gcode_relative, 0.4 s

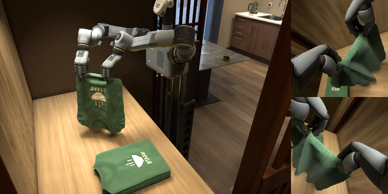R 591 -29 415, 0 1 -100, 64 77 1, 2, tips 16 41 122, 25 59 125, 6 60 125, -13 54 121. L 497 86 416, 0 0 -100, -96 -29 0, 3, tips 19 -41 121, 25 -61 125, 6 -60 124, -13 -55 121. Base. Camera 913 1120 935, -46 -73 -50, -85 53 -1

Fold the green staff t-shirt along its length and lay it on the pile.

T1 G91 G1 X-18.1 Y-6.9 Z0.6 A0.2 B-0.4 C-12.2 S0.0
T2 G91 G1 X8.5 Y10.3 Z0.6 A0.2 B-0.4 C-12.0 S0.0
T2 M100 (thumb) -0.2 -0.9 -0.2
T2 M100 (index) 0.0 1.1 -0.5
T2 M100 (middle) 0.0 1.4 0.0
